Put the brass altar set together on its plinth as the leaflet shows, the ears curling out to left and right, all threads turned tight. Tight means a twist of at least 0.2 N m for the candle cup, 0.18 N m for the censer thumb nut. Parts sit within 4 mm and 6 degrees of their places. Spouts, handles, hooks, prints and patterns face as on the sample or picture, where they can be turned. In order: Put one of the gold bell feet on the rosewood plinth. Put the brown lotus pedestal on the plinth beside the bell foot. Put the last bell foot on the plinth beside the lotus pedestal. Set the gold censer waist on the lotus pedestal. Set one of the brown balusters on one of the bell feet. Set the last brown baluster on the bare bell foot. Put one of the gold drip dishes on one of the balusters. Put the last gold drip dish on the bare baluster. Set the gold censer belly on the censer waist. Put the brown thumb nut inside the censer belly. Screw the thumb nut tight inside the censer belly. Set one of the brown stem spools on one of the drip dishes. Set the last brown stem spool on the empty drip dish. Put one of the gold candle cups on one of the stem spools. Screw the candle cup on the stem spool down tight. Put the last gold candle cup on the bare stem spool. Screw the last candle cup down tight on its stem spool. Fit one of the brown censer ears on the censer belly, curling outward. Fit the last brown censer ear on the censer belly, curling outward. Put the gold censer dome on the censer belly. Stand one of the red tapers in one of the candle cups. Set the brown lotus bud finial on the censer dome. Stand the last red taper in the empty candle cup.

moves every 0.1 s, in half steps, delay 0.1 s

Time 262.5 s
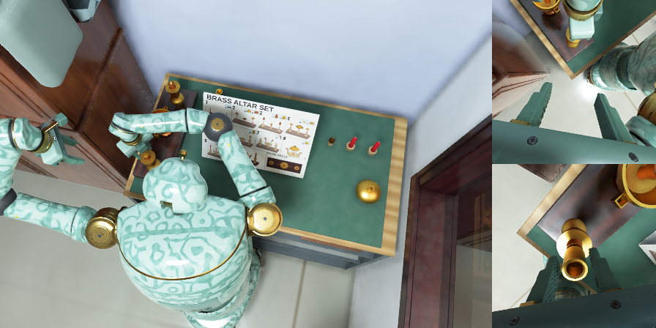C569 R399812381500600499557500582040e472761380 L366759361528595515544501410058e311761325

R499500498501392502500
R501498498500392500500
R501498498500392500500
R500498500500392500500
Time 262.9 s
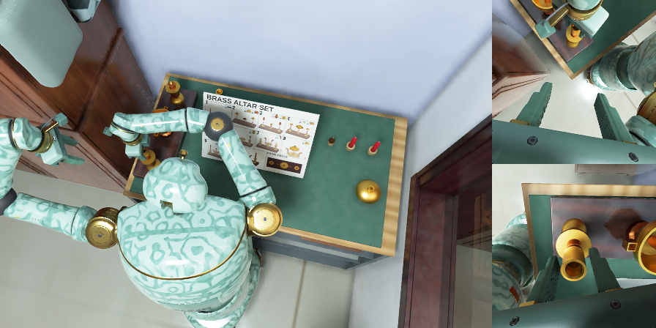C569 R399812381500600500479500598040e472758380 L366759360528595515544501410058e311761325

R500498500500392500500
R499500498500392500500
R502500499500392500500e502498499
R502498499500392500500
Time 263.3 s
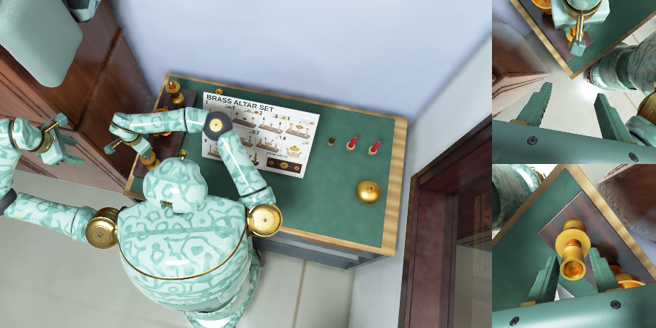C569 R399812381500600500415500552040e472756379 L366759361528595515544501410058e311761325

R500498500500392500500
R499500498500392500500
R499500498500392500500
R502498499500396500500
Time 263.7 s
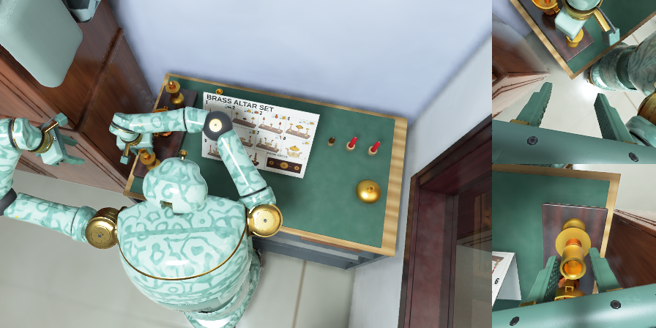C569 R399812381500600500404500474040e472755378 L366759361528595515544501410058e311761325

R500498500500408500500
R499498498500444500500
R499500498500480500500
hold
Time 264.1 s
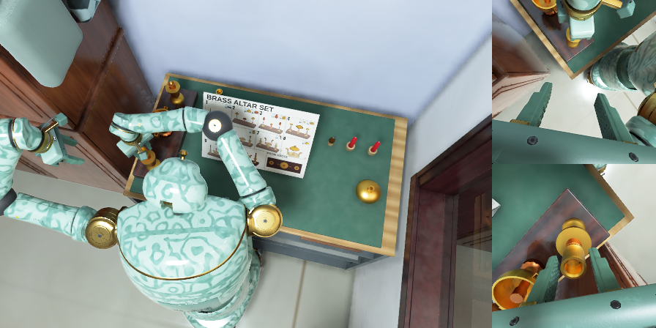C569 R399812381500600500431500428040e472754378 L366759361528595515544501410058e311761325

hold
R502498499500500500483
hold
hold
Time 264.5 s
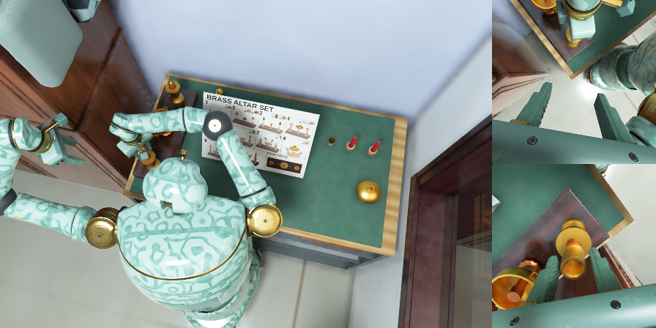C569 R399812381500600500432500427028e472754378 L366759361528595515544501410058e311761325

hold
R499498498500506500500
R499498498500528500494
R499498498500554500500
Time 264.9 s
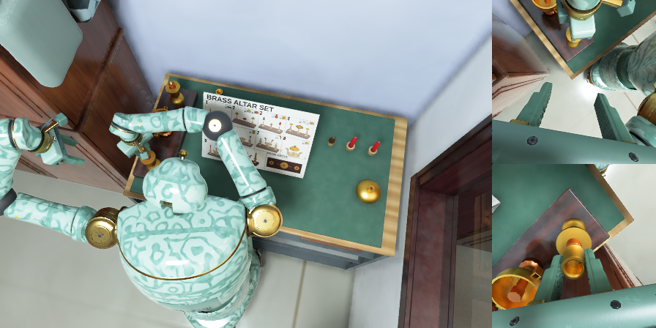C569 R399812381500600500428500430028e472754378 L366759361528595515544501410058e311761325

R499498498500580500500e501510504
R499498498500598500500
R499498498500606500500
R499498498500608500500
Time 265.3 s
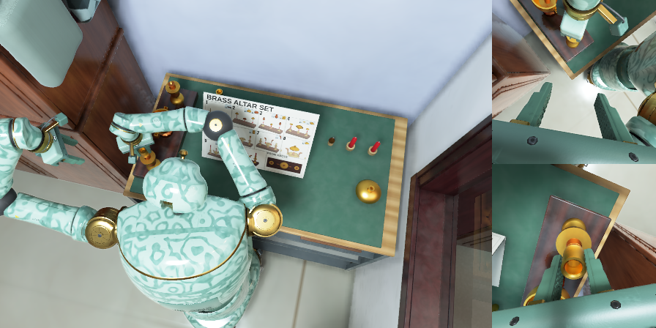C569 R399812381500600500403500476028e472755378 L366759361528595515544501410058e311761325

R499498498500608500500
R499498498500608500500
R498498499500608500500
R498498499500608500500e499514504
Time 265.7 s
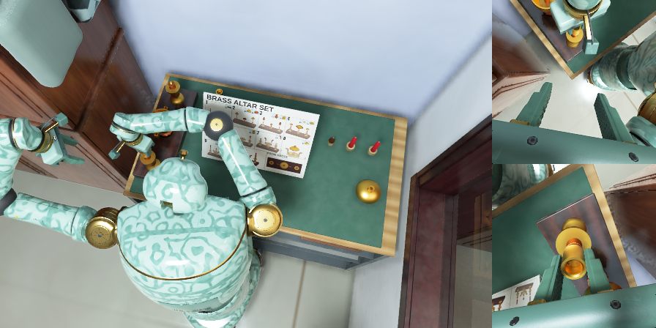C569 R399812381500600500416500554028e472756379 L366759361528595515544501410058e311761325

R498498499500608500500
R498498499500608500500
R496498499500610500500
R496498499500610500500
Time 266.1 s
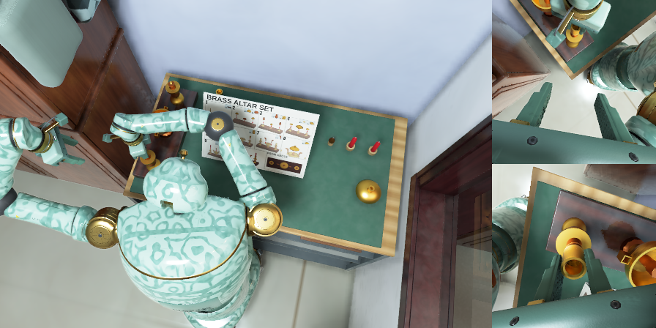C569 R400812381500600500481500598028e472759380 L366759361528595515544501410058e311761325

R496498501500608500500
R496500501500608500500
R496500501500608500500e499522504
R496500501500608500500
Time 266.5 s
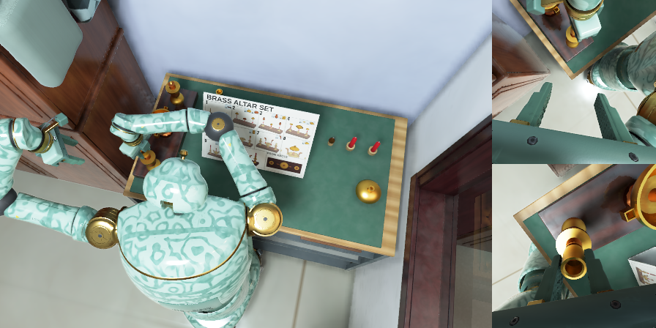C569 R400812381500600500559500581028e472761380 L366759360528595515544501410058e311761325

R496500501500608500500
R497500503500608500500
R497500503500608500500
R499500502500608500500
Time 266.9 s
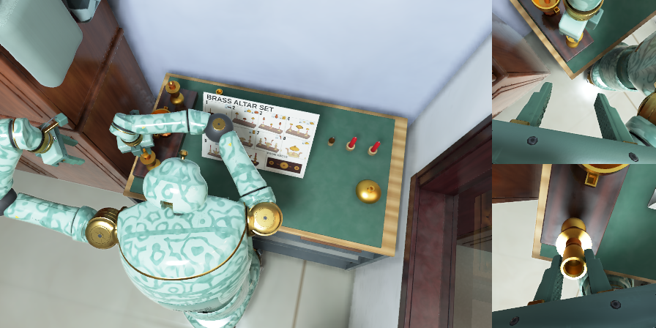C569 R399812381500600500600500503028e472765381 L366759360528595515544501410058e311761325

R499500502500608500500
R499500502500608500500
R499500502500610500500e499526502
R499500502500610500500
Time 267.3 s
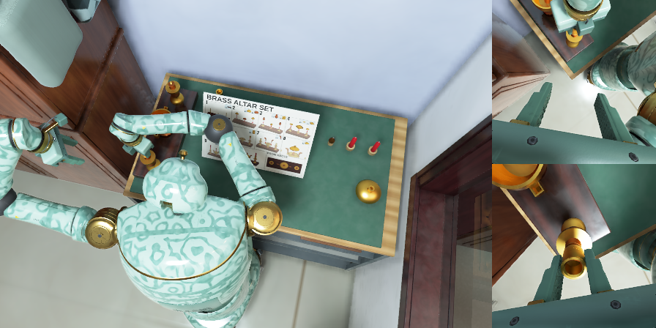C569 R399812381500600500578500437028e471767382 L366759360528595515544501410058e311761325

R501500502500608500500
R501500502500608500500
R500500500500608500500
R500500500500606500500
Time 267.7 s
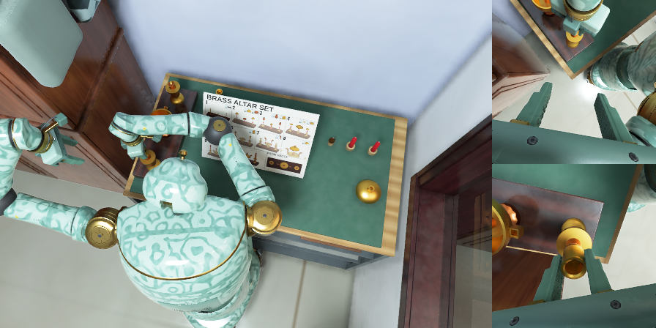C569 R399812381500600500508500400028e470772382 L366759360528595515544501410058e311761325

R500500500500596500500
R500500500500584500500e486546495
R500500500500562500500
R499500498499530502500
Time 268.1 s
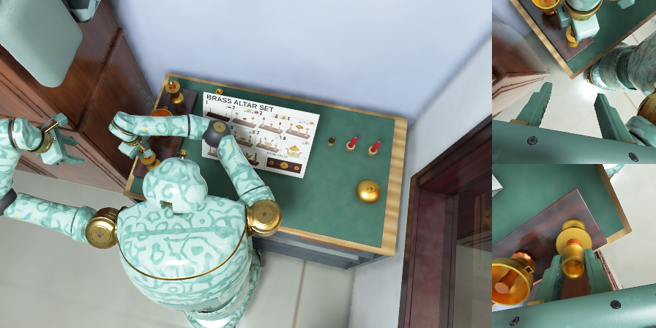C569 R399812381500600500440500420028e469778382 L366759361528595515544501410058e311761325

hold
hold
R499500498499500502512
hold
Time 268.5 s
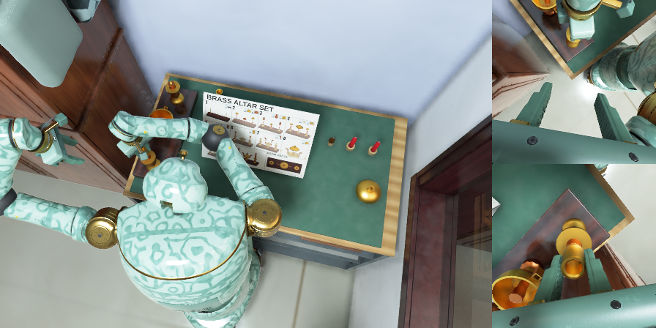C569 R399812381500600500430500429028e468782381 L366759361528595515544501410058e311761325

hold
hold
R500498500500494500500
R500498500502472499500
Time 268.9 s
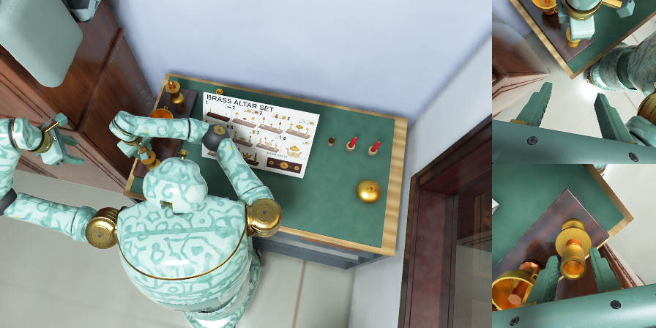C569 R399813381499600499430499429040e468783381 L366759361528595515544501410058e311761325

R499498498502444499500e507468504
R501498498500420500500e514454507
R502498499500402500500
R502498499500394500500
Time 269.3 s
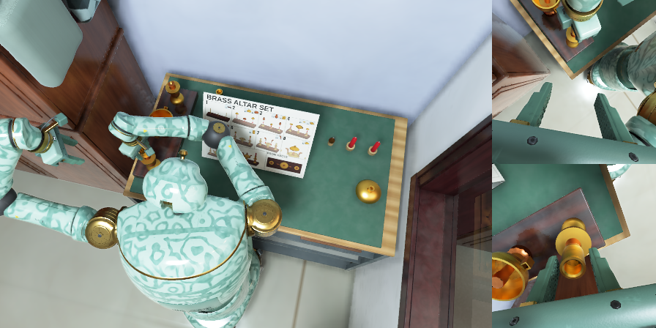C569 R399812381500600500461500408040e469777382 L366759361528595515544501410058e311761325

R500498500500392500500
R500498500500392500500
R502500499500392500500
R501500498500392500500
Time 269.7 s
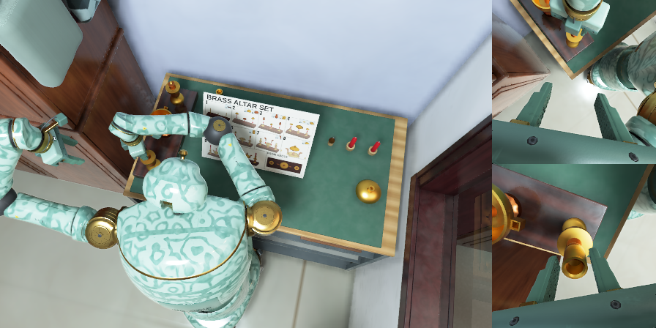C569 R399812381500600500540500408040e471771382 L366759361528595515544501410058e311761325

R499498498500394500500
R499498498500394500500
R502498499500392500500e504488499
R502498499500392500500
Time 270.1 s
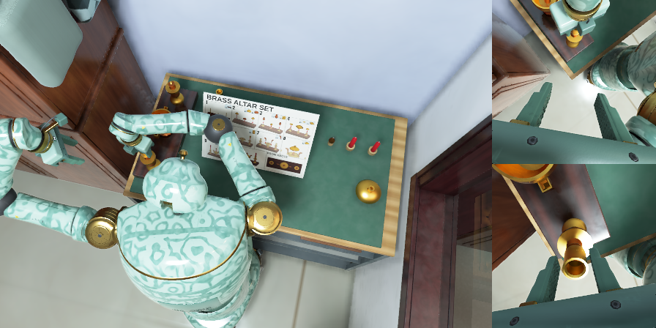C569 R399812381500600500597500475040e471766382 L366759361528595515544501410058e311761325

R500498500500392500500
R499500498500392500500
R499500498500392500500
R502498499500392500500
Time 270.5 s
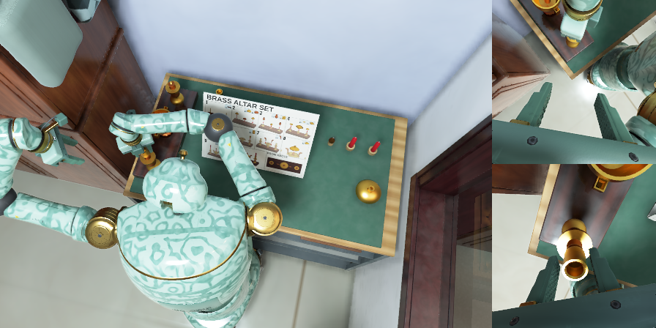C569 R399813381500600500585500553040e471762381 L366759361528595515544501410058e311761325

R502498499501392502500
R499498498499392502500e502494499
R499498498500392500500
R499500498500392500500
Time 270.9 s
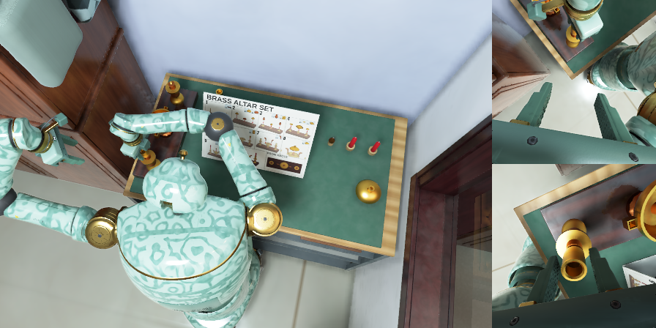C569 R399812381499600500529500596040e472760380 L366759361528595515544501410058e311761325

R502500499500392500500
R502498499500392500500
R500498500500392500500
R499498498500392500500e499496498
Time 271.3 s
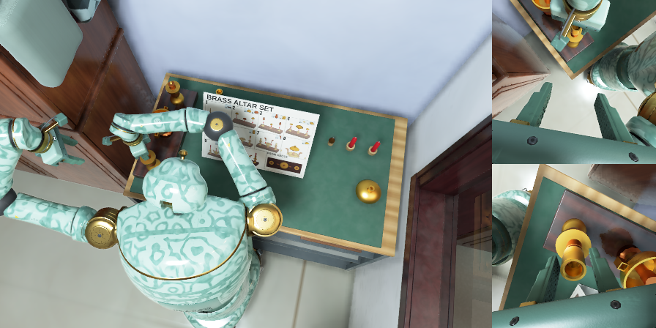C569 R399812381500600500442500581040e472757379 L366759361528595515544501410058e311761325

R501500498500392500500
R502500499500392500500
R500498500500392500500
R499498498500392500500
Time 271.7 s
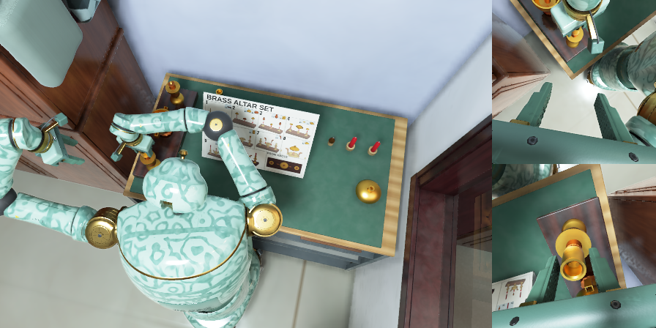C569 R399813381500600500401500514040e472755379 L366759361528595515544501410058e311761325

R499500498500394500500
R500500500500396500500
R500498500500406500500
R502498499500444500500
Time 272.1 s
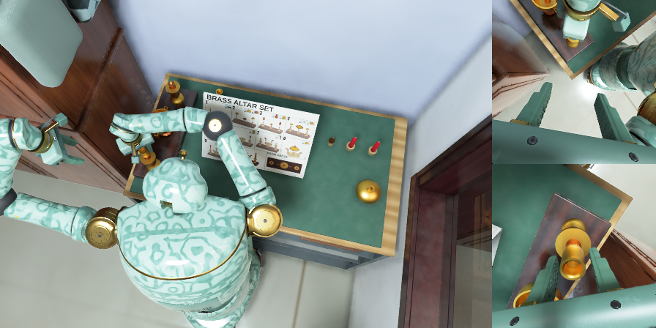C569 R399813381500600500420500440040e472754378 L366759361528595515544501410058e311761325

R501498498500480500500
hold
hold
R500500500500502500483
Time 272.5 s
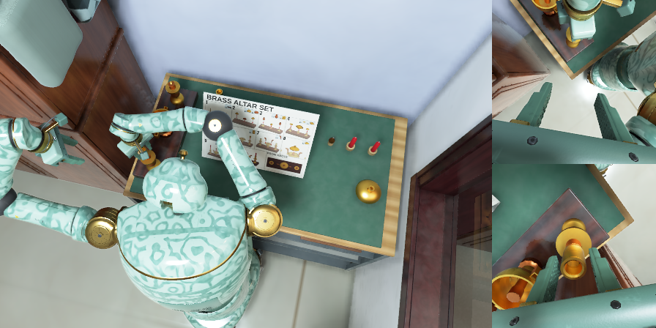C569 R399812381500600500432500427040e472754378 L366759361528595515544501410058e311761325

hold
hold
hold
R501498498500504500500
R501498498500526500494
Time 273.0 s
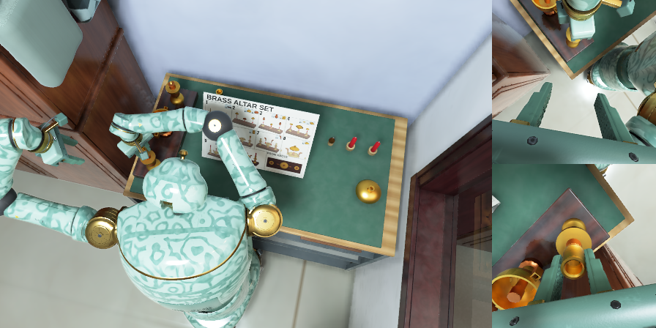C569 R399812381500600500431500427028e472754378 L366759361528595515544501410058e311761325

R501498498500554500500e499510504
R499498498500582500500
R499498498500600500500
R499498498500608500500
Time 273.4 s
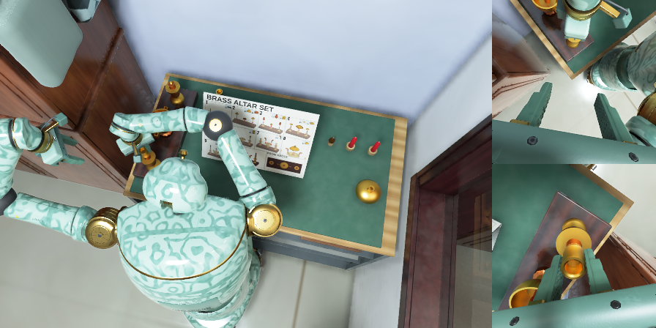C569 R399813381500600500406500467028e472755379 L366759361528595515544501410058e311761325

R499498498500608500500
R499498498500608500500
R499498498500610500500
R497498497500610500500
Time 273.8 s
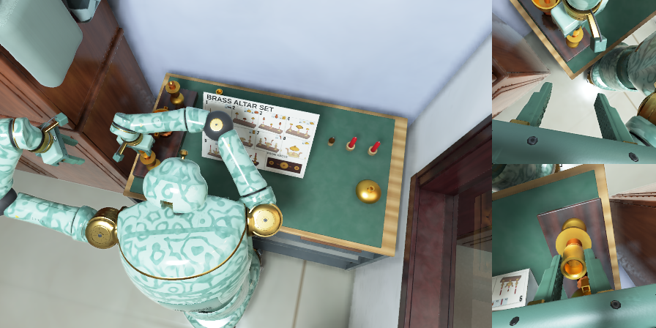C569 R399813381500600500407500536028e472756379 L366759361528595515544501410058e311761325

R498498499500608500500e499514504
R498498499500608500500
R496500499500610500500
R496500499500610500500
